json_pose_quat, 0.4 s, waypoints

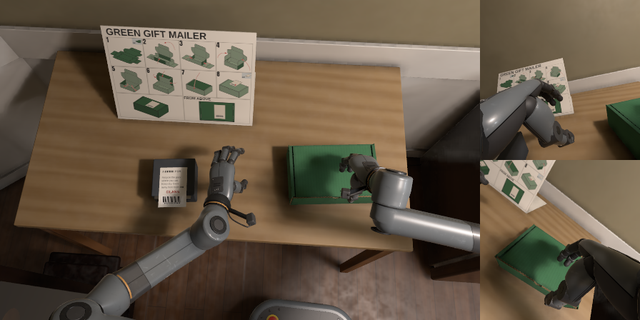R 504 -11 142, -16 7 -98, 98 14 -15, 69, tips 17 4 124, 27 90 124, 6 90 124, -16 90 121. L 515 274 135, 52 -33 -79, -85 -31 -43, 67, tips 16 -7 124, 28 -91 125, 6 -92 125, -17 -92 121. Base. Camera 145 216 1213, 34 5 -94, 11 -99 -2
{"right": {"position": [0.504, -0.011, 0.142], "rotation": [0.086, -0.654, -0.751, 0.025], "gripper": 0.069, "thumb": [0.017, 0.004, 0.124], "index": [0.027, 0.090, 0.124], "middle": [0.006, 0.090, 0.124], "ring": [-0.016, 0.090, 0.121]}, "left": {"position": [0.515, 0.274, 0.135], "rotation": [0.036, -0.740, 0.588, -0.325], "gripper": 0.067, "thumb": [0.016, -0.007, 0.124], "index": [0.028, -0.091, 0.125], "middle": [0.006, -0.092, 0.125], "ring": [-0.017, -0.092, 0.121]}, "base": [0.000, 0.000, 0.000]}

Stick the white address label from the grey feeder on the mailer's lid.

{"right": {"position": [0.504, -0.012, 0.141], "rotation": [0.081, -0.655, -0.751, 0.021], "gripper": 0.070, "index": [0.028, 0.089, 0.125], "ring": [-0.017, 0.089, 0.121]}, "left": {"position": [0.472, 0.338, 0.132], "rotation": [0.126, -0.729, 0.599, -0.306], "gripper": 0.036, "thumb": [0.016, -0.018, 0.124], "index": [0.026, -0.071, 0.125], "middle": [0.006, -0.072, 0.125], "ring": [-0.015, -0.073, 0.121]}}
